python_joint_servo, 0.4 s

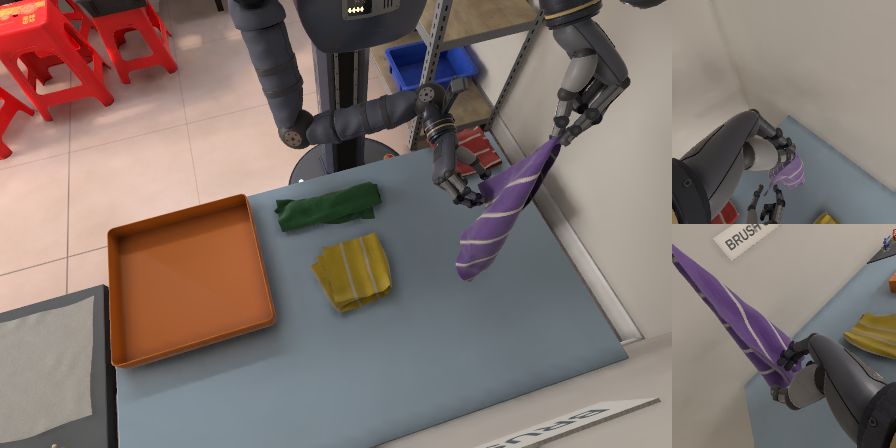R joints 22 -2 -65 103 -49 -79 142, 513 113 180, 75 59 -31, 62 -78 0, 31, tips 15 24 124, 24 70 125, 6 70 125, -10 40 66, -22 39 60. L joints 95 32 -65 107 57 -110 134, 578 116 425, 42 -42 -80, -51 -84 17, 0, tips 16 -42 126, 25 -50 126, 7 -47 126, -10 -43 56, -22 -42 51. Torso joints 706. Base. Camera 829 -262 847, -44 10 -89, 28 96 -3
right.servo_j([0.377, -0.026, -1.128, 1.803, -0.851, -1.379, 2.476])
right.gripper.move(0.031)
right.move_thumb(0.015, 0.024, 0.124)
right.move_index(0.024, 0.070, 0.125)
right.move_middle(0.006, 0.070, 0.125)
right.move_ring(-0.010, 0.040, 0.066)
right.move_little(-0.022, 0.039, 0.060)
left.servo_j([1.653, 0.562, -1.139, 1.875, 1.002, -1.927, 2.344])
left.gripper.move(0.000)
left.move_thumb(0.016, -0.042, 0.126)
left.move_index(0.025, -0.050, 0.126)
left.move_middle(0.007, -0.047, 0.126)
left.move_ring(-0.010, -0.043, 0.056)
left.move_little(-0.022, -0.042, 0.051)
torso.move(0.706)
base.move(0.000, 0.000, 0.000)

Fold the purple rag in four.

right.gripper.move(0.016)
right.move_thumb(0.015, 0.031, 0.124)
right.move_index(0.024, 0.062, 0.125)
right.move_middle(0.007, 0.062, 0.125)
right.move_ring(-0.010, 0.041, 0.065)
right.move_little(-0.021, 0.039, 0.059)
left.move_thumb(0.016, -0.060, 0.119)
left.move_index(0.021, -0.040, 0.122)
left.move_middle(0.005, -0.039, 0.121)
left.move_ring(-0.010, -0.043, 0.055)
left.move_little(-0.021, -0.042, 0.051)
